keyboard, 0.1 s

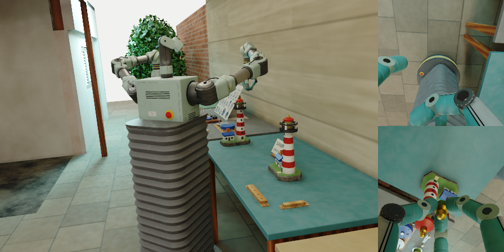R 360 253 1961, -1 100 0, -99 -1 -17, 12, tips 0 -13 146, 13 7 146, -12 7 146. L -231 257 2183, 0 100 -1, 74 1 67, 77, tips 0 -27 106, 49 -28 147, -49 -28 146. Base. Camera 643, -2 23 97, 100 7 0

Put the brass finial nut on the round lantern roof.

R> a1 x12 L> a1 x1 thumb 0 0 -2 B -13 -9 -3.2
